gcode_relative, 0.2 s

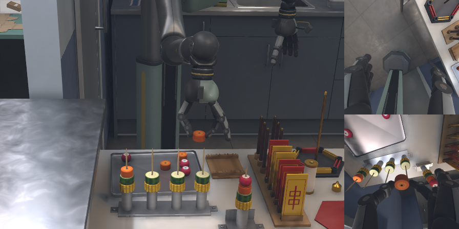R 531 -705 235, 11 -19 -98, 88 48 0, 28, tips 0 -23 145, 23 79 145, 0 22 146, -23 79 145. L 482 -62 280, 0 0 -100, 0 -100 0, 126, tips 0 76 145, 23 -74 147, 0 -74 147, -23 -74 147. Base. Camera 1195 -1807 855, -52 75 -41, 82 57 2

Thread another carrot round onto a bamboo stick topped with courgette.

T1 G91 G1 X15.6 Y-4.8 Z9.5 A-0.2 B-0.1 C2.4 S13.3
